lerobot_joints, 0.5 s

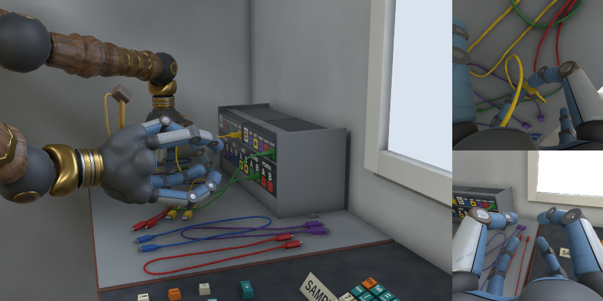R joints 75 91 -141 131 -58 -59 -94, 640 -302 1011, 96 25 -8, 12 -70 -71, 54, tips 0 -37 179, 37 0 179, 0 37 179, -38 0 179. L joints -57 76 102 102 -74 -81 20, 655 187 853, 0 0 -100, -38 -93 0, 9, tips 0 14 161, 127 0 172, 0 -15 161, -123 0 174. Torso joints 346. Base. Camera 460 -1056 1209, 27 93 -23, 96 -29 -3
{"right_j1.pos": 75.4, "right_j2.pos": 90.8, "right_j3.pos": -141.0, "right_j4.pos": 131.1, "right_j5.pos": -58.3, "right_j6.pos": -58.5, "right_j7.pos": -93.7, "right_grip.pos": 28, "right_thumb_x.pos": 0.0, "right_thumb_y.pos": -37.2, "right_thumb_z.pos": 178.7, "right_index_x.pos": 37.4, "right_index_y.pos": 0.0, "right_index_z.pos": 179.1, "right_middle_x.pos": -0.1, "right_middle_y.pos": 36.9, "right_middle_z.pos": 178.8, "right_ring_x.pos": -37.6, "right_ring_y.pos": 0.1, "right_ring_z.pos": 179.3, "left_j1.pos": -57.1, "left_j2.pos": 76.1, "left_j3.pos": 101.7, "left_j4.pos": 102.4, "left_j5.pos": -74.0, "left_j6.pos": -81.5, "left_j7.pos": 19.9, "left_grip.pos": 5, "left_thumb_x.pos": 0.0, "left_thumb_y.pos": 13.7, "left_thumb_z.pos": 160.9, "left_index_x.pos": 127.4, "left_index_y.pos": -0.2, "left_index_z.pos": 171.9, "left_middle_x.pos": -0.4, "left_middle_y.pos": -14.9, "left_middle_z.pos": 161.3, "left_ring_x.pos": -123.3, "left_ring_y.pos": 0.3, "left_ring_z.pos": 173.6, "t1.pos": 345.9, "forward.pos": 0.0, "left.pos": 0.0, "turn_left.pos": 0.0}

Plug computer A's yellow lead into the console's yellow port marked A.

{"right_j1.pos": 77.5, "right_j2.pos": 88.6, "right_j3.pos": -140.1, "right_j4.pos": 131.9, "right_j5.pos": -59.8, "right_j6.pos": -55.0, "right_j7.pos": -96.0, "right_grip.pos": 28, "right_thumb_x.pos": 0.0, "right_thumb_y.pos": -37.1, "right_thumb_z.pos": 178.7, "right_index_x.pos": 37.9, "right_index_y.pos": 0.0, "right_index_z.pos": 178.9, "right_middle_x.pos": -0.1, "right_middle_y.pos": 37.4, "right_middle_z.pos": 178.9, "right_ring_x.pos": -37.5, "right_ring_y.pos": 0.0, "right_ring_z.pos": 179.3, "left_j1.pos": -58.1, "left_j2.pos": 82.4, "left_j3.pos": 94.7, "left_j4.pos": 107.1, "left_j5.pos": -81.5, "left_j6.pos": -87.4, "left_j7.pos": 20.1, "left_grip.pos": 0, "left_thumb_x.pos": 0.0, "left_thumb_y.pos": -0.2, "left_thumb_z.pos": 150.0, "left_index_x.pos": 118.9, "left_index_y.pos": -0.2, "left_index_z.pos": 176.1, "left_middle_x.pos": -0.4, "left_middle_y.pos": 6.9, "left_middle_z.pos": 143.9, "left_ring_x.pos": -115.5, "left_ring_y.pos": 0.3, "left_ring_z.pos": 176.5, "t1.pos": 347.0, "forward.pos": 0.0, "left.pos": 0.0, "turn_left.pos": 0.0}
